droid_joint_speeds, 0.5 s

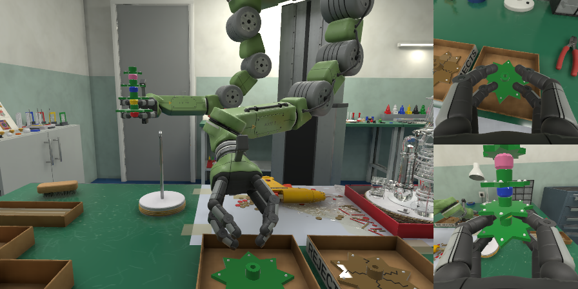R joints 26 -21 53 59 116 -89 27, 574 -173 232, 67 74 0, 74 -67 0, 18, tips 18 -17 146, 18 17 146, -18 17 146, -18 -16 146. L joints -9 5 31 50 104 78 -34, 637 296 60, 47 67 -57, 82 -57 0, 28, tips 18 23 146, 18 -21 146, -18 -22 146, -18 21 146. Torso joints 722. Base. Camera 936 532 270, -69 -70 -18, -72 70 1

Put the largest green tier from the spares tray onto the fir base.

[0.00, 0.00, 0.00, 0.00, 0.00, 0.00, 0.00, 0.98, 0.000, 0.000, 0.000, 0.000, 0.000, 0.000, 0.000, 0.000, 0.000, 0.000, 0.000, 0.000, 0.11, 0.20, -0.18, -0.18, 0.02, -0.22, 0.15, 0.75, 0.000, 0.006, 0.004, 0.000, -0.009, 0.003, 0.000, -0.008, 0.004, 0.000, 0.011, 0.003, 0.000, 0.000, 0.000, 0.000]
